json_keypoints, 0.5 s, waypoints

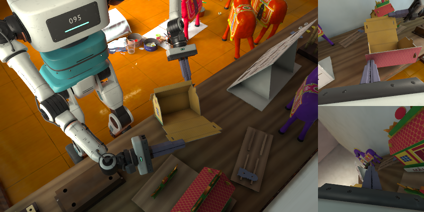R 682 58 158, 38 93 1, 48 -19 -86, 1. L 463 314 120, 70 -28 -66, -37 -93 0, 1. Base. Camera 998 -308 951, -49 41 -77, 64 77 0
{"right": {"points": [637.0, -53.3, 157.0, 677.1, 59.9, 166.9, 687.3, 55.9, 148.8]}, "left": {"points": [379.0, 347.5, 199.9, 458.6, 304.5, 120.3, 466.5, 324.2, 120.3]}, "base": [0.0, 0.0, 0.000]}

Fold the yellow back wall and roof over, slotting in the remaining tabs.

{"right": {"points": [629.6, -49.7, 166.3, 668.9, 63.8, 174.0, 680.8, 59.0, 158.6]}, "left": {"points": [393.3, 343.8, 208.2, 468.0, 303.3, 122.7, 475.4, 321.9, 122.8]}, "base": [0.1, 0.0, 0.000]}
